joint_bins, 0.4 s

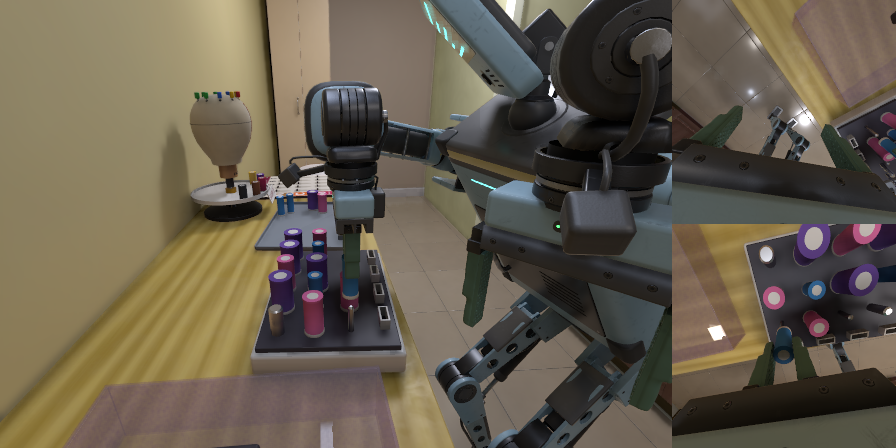R joints 136 -1 -83 77 -79 99 -88, 488 74 168, 0 0 -100, -21 -98 0, 24. L joints 19 125 31 119 126 -85 69, 404 332 219, 0 0 -100, 47 -88 0, 110. Torso joints 313. Base. Camera 619 498 414, -23 -90 -38, -97 26 -2

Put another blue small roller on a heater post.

125 125 126 125 126 126 128 47 128 127 128 128 128 128 128 255 128 128 128 128
